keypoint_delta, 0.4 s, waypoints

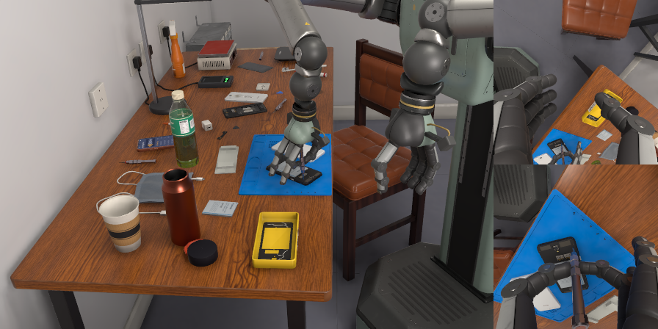R 88 705 1216, -6 99 9, -81 0 -58, 5, tips 0 -13 129, 23 81 144, 0 10 131, -23 81 144. L 245 553 861, -16 98 -8, -90 -18 -40, 52, tips 0 36 145, 23 -34 146, 0 -34 146, -23 -34 146. Base. Camera 770, -4 49 87, 100 8 0

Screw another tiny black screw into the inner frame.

R481493511493502471520500462t500522483i500501500m500467467r500501500 L500500500504501502496499499t500500500i500500500m500500500r500500500 B500500500
